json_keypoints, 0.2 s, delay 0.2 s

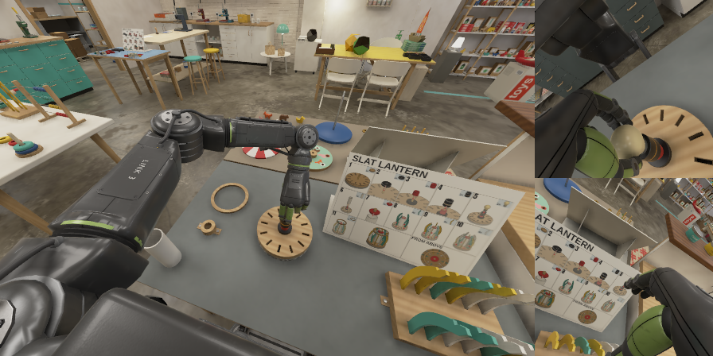R 351 -341 1197, 1 0 -100, 97 -25 1, 96, tips 15 -12 123, 21 106 124, 4 106 125, -13 107 122, -28 104 102. L 410 56 952, 1 -1 -100, 100 9 1, 36, tips 16 -19 124, 24 -70 125, 6 -70 126, -10 -43 56, -22 -42 51. Base. Head 17 46. Camera 99 23 1412, 67 21 -72, 30 -96 0
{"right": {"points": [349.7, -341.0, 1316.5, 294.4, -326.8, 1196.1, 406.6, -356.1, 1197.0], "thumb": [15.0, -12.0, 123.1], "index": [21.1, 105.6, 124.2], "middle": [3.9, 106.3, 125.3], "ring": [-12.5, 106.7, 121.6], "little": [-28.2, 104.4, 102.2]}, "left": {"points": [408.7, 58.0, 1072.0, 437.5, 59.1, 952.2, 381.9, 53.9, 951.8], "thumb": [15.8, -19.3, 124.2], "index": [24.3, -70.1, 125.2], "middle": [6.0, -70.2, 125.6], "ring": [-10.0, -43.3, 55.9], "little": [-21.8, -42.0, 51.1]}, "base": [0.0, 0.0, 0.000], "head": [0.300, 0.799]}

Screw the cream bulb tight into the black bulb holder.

{"right": {"points": [349.8, -341.3, 1316.2, 294.7, -327.1, 1195.7, 406.9, -356.5, 1196.7]}, "left": {"points": [409.4, 57.4, 1072.0, 430.3, 50.9, 952.2, 391.0, 62.5, 951.7], "thumb": [13.5, -40.8, 119.2], "index": [22.7, -58.8, 123.0], "middle": [5.7, -59.1, 122.1], "ring": [-10.1, -43.5, 55.6], "little": [-21.4, -42.0, 51.2]}, "base": [0.1, -0.1, 0.000], "head": [0.298, 0.799]}
